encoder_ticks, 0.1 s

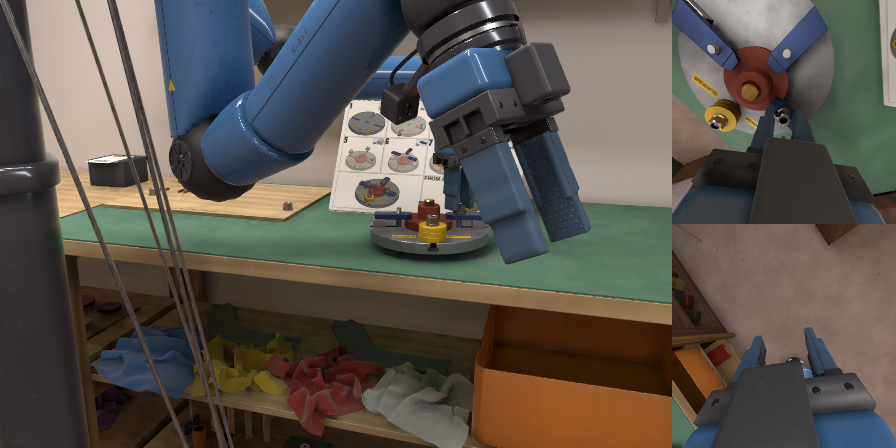R joints 72 -4 136 0 -104 0, 195 -574 225, 14 -43 -89, -95 -31 0, 57. L joints -22 39 50 0 -89 116, 612 2 81, 0 0 -100, 100 8 0, 27. Torso joints 801. Base. Camera -117 -852 337, 46 85 -26, 88 -48 -1
2870,2003,3590,2050,860,2047,57,1801,2493,2615,2050,1034,3372,27,801,0,0,2048

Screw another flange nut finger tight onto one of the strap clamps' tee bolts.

2870,2003,3590,2050,860,2047,57,1800,2491,2617,2051,1035,3555,0,801,0,0,2048
